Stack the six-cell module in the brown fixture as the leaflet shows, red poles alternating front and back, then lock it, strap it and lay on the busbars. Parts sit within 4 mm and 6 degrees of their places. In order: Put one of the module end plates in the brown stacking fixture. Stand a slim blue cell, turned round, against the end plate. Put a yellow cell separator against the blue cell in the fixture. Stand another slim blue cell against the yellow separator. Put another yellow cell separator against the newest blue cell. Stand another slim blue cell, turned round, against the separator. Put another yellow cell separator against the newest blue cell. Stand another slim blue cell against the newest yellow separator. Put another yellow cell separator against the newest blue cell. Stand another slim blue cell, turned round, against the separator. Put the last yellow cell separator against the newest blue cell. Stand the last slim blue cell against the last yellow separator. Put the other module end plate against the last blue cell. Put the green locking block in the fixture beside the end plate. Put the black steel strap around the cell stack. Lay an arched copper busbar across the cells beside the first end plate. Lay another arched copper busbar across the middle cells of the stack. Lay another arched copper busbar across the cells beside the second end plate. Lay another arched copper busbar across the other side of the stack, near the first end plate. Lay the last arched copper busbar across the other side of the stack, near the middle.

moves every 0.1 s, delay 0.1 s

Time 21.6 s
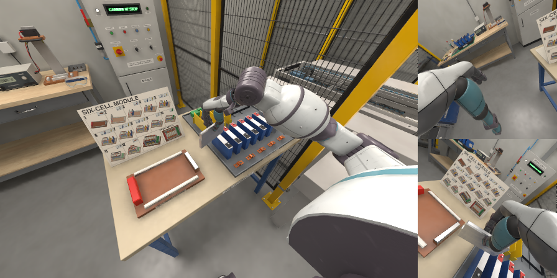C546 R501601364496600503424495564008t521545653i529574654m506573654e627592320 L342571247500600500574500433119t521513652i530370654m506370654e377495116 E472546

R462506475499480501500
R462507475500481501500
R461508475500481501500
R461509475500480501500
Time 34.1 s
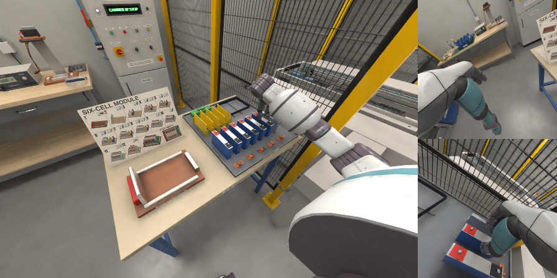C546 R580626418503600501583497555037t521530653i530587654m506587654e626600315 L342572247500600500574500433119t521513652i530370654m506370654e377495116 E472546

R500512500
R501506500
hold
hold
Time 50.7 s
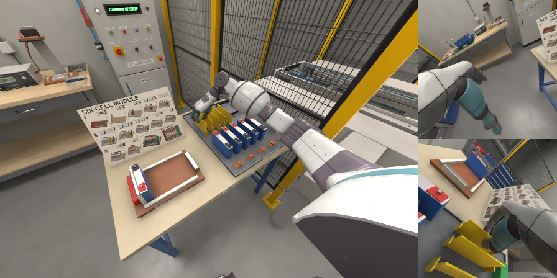C546 R486632418481597518416493446013t521541654i530575655m506576655e588594343 L342571247500600500574500433119t521513652i530370654m506370654e377495116 E472546

Rt500505499i500493499m500494499
Rt500505500i500493500m500494500
Rt500504500i500495500m500495500
R500497500t500499500i500499499m500495500
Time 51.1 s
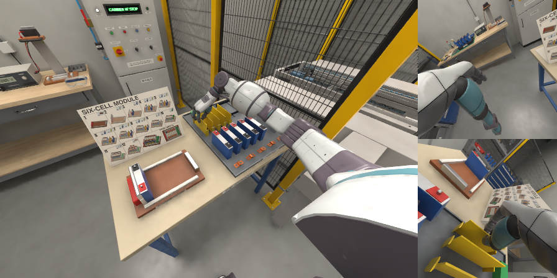C546 R486631418481596518416493446001t521547654i530567656m506569655e588594343 L342571247500600500574500433119t521513652i530370654m506370654e377495116 E472546

R499493499t500504498i500495498m500499499
R497484494t501510496i500493497m500499498
R493474485499500501500t501514496i499491497m500499498
R490466476m500497498e510491501
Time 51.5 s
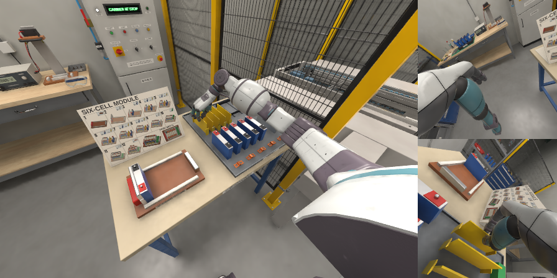C546 R485627416481596518416493446000t521547653i530565655m506568654e588593343 L342571247500600500574500433119t521513652i530370654m506370654e377495116 E472546

R486462468499500501500t501512496
R483462464499500501500i500491497
R482467461498500501500
R480475458497500502500
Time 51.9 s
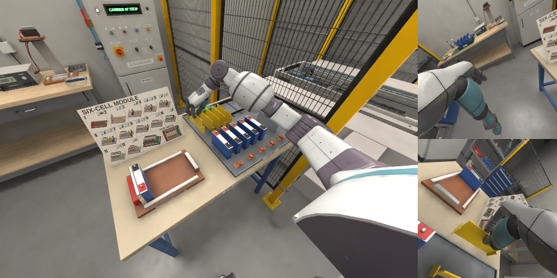C546 R479612404480596517416492446000t521548653i530566655m506568654e592590344 L342571247500600500574500433119t521513652i530370654m506370654e377495116 E472546

R479485455
R478496453498499502500
R477504451498499502500
R477509449497500502500e502512492
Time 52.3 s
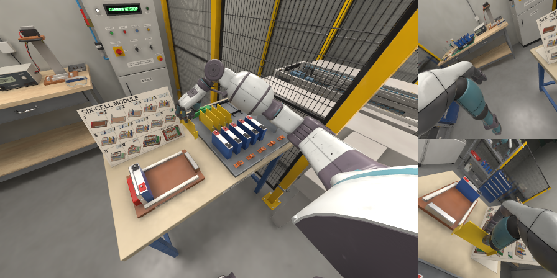C546 R471607385478596515417489446000t521548653i530565655m506568654e594591342 L342571247500600500574500433119t521513652i530370654m506370654e377495116 E472546

R476511449497500502500e501512492
R476511449
R476512449498499502500
R477511449497500503500
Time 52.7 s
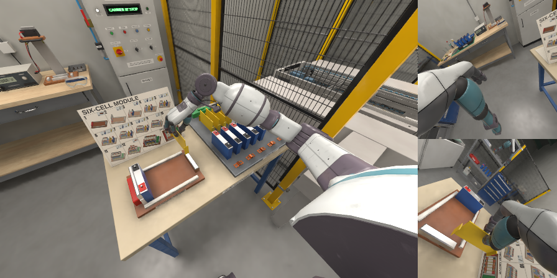C546 R461612364476596512417486446000t521548653i530565655m506568654e593597339 L342571247500600500574500433119t521513652i530370654m506370654e377495116 E472546

R477511450497500503500
R477512450
R477511450498499502500
R478510454498500502500
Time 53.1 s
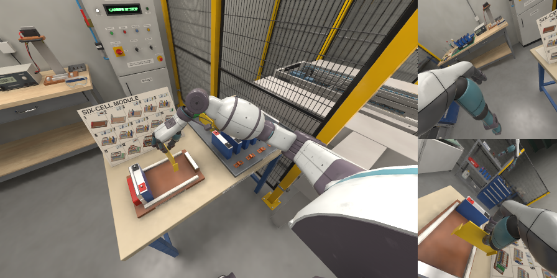C546 R452616344474596510417483447000t521548653i530565655m506568654e590603337 L342571247500600500574500433119t521513652i530370654m506370654e377495116 E472546

R481510459498500502500
R486509469
R491507480
R495504490499500501500
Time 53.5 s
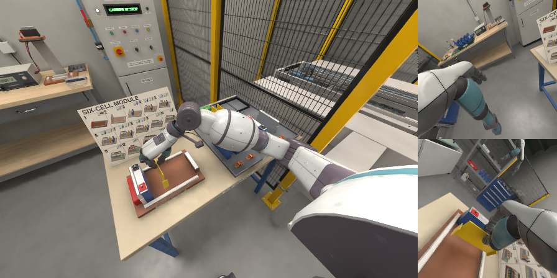C546 R445620329472596508417480447000t521548653i530565655m506568654e585610334 L342571247500600500574500433119t521513652i530370654m506370654e377495116 E472546

hold
hold
hold
hold
hold
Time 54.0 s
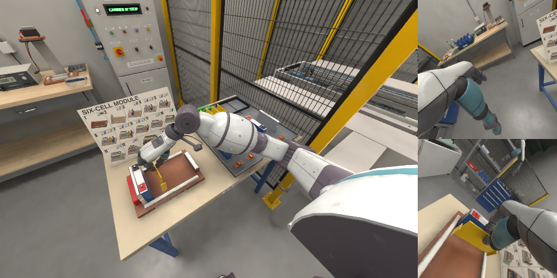C546 R444621327471595507418479447000t521548653i530565655m506568654e584611333 L342571247500600500574500433119t521513652i530370654m506370654e377495116 E472546

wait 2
R500502501498501500500
R500504501496503500500
R499507501495504500500
R499509501496503500500
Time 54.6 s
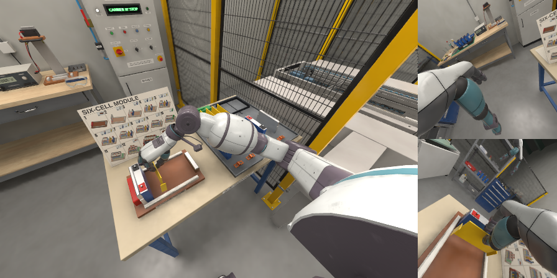C546 R444622327471596504416477450000t521548653i530565655m506568654e585612332 L342571247500600500574500433119t521513652i530370654m506370654e377495116 E472546

R499509502t503512497
R499507502
R499505501501500501500
R500506500502500502500
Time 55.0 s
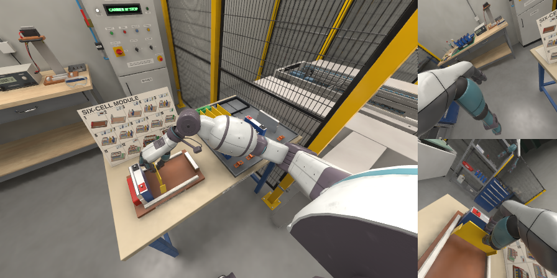C546 R443625328471596502415476452000t522548653i530566655m506568654e585613331 L342571247500600500574500433119t521513652i530370654m506370654e377495116 E472546

R502507498503500502500
R502507497504500502500
R502506497503500502500
R501504498
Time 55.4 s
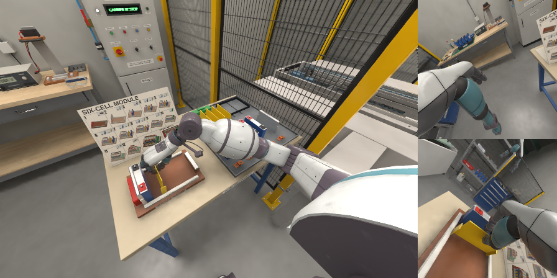C546 R443628327469595506416476451000t522548653i530566655m506568654e587615329 L342571247500600500574500433119t521513652i530370654m506370654e377495116 E472546

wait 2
Rt501506498i500495498m500498499
Rt500499500i500499500m500499500
Ri500501500m500501500
hold
Rt500499500i500501500m500502500
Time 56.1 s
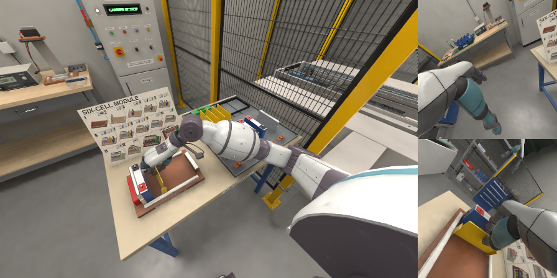C546 R444628327468594507416475451001t521546654i530567655m505569654e588615328 L342571247500600500574500433119t521513652i530370654m506370654e377495116 E472546

Ri500501500
Rt500495500i500507500m500505500
Rt500493500i500511499m500508500
Rt500491500i500512499m500510500
Rt500490499i500511499m500511500
